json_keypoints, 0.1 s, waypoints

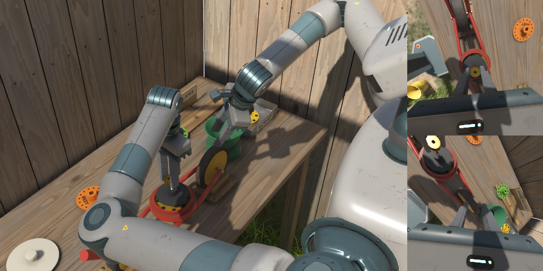R 549 -300 218, 41 -2 -91, 62 -73 29, 40. L 583 -103 191, 1 0 -100, 98 -21 1, 31. Base. Camera 44 583 1087, 40 -64 -65, -85 -53 0
{"right": {"points": [500.0, -297.4, 327.5, 530.2, -277.8, 209.1, 567.3, -321.7, 226.5]}, "left": {"points": [581.7, -103.6, 311.0, 607.9, -108.7, 191.2, 558.1, -98.1, 190.7]}, "base": [0.0, 0.0, 0.000]}

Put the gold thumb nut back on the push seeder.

{"right": {"points": [500.8, -342.2, 318.1, 527.3, -331.3, 198.0, 567.8, -367.8, 217.6]}, "left": {"points": [579.4, -109.0, 309.0, 589.9, -111.0, 189.1, 570.3, -106.8, 188.9]}, "base": [-0.1, -0.1, 0.000]}
